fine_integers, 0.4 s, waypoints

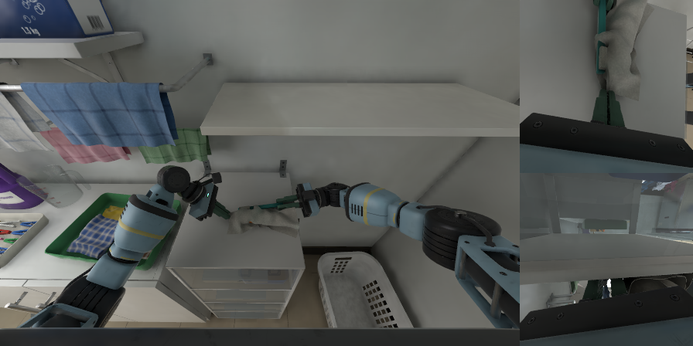R 525 -72 901, -15 99 -7, -96 -16 -24, 13. L 483 113 899, 0 -57 -82, -100 0 0, 2. Base. Head 0 43. Camera 152 0 1397, 73 0 -68, 0 -100 0
52461,-7178,90150,-14660,9771,11061,1298,48328,11316,89888,18732,-18791,5919,170,0,0,0,5,7489

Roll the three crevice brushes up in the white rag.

52656,-7409,90313,-15201,8206,9694,0,48167,11388,89908,18752,-18807,5882,0,12,-2,0,-15,7485
